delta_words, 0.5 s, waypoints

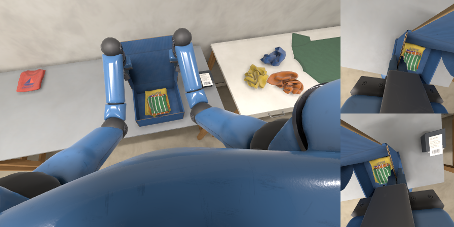R 39 606 564, -4 96 27, 99 0 13, 7. L -243 605 509, -7 96 27, 97 0 25, 7. Base. Camera 1734, 0 92 40, 100 0 0

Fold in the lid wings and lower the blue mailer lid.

R left 2 down 11 near 28 tipaway 7 cw 6 tipleft 2 L right 12 down 12 near 25 tipaway 8 ccw 6 close 2 B500500500
